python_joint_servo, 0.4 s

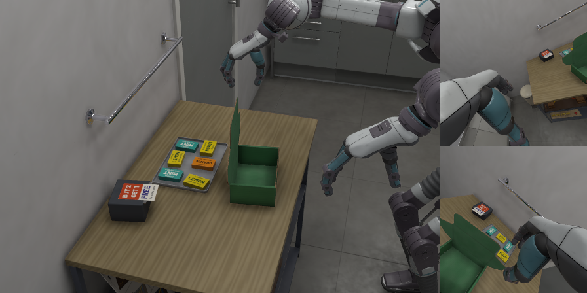R joints 119 33 -74 106 59 -95 71, 763 -33 327, -1 -1 -100, 100 -6 -1, 62, tips 22 17 153, 30 99 155, 6 99 155. L joints 40 78 31 108 81 -97 11, 556 611 426, 0 0 -100, -100 0 0, 119, tips 21 14 152, 30 -130 154, 6 -130 154. Torso joints 421. Base. Camera 862 1434 1128, -1 -81 -59, -100 3 -2
right.servo_j([2.069, 0.578, -1.294, 1.854, 1.029, -1.663, 1.234])
right.gripper.move(0.062)
right.move_thumb(0.022, 0.017, 0.153)
right.move_index(0.030, 0.099, 0.155)
right.move_middle(0.006, 0.099, 0.155)
left.servo_j([0.692, 1.355, 0.536, 1.878, 1.409, -1.700, 0.196])
left.gripper.move(0.119)
left.move_thumb(0.021, 0.014, 0.152)
left.move_index(0.030, -0.130, 0.154)
left.move_middle(0.006, -0.130, 0.154)
torso.move(0.421)
base.move(0.000, 0.000, 0.000)

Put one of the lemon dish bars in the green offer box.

right.servo_j([1.987, 0.543, -1.306, 1.662, 0.925, -1.544, 1.146])
right.gripper.move(0.058)
right.move_thumb(0.022, 0.018, 0.153)
right.move_index(0.030, 0.097, 0.155)
right.move_middle(0.006, 0.098, 0.155)
left.servo_j([0.693, 1.356, 0.536, 1.877, 1.410, -1.700, 0.195])
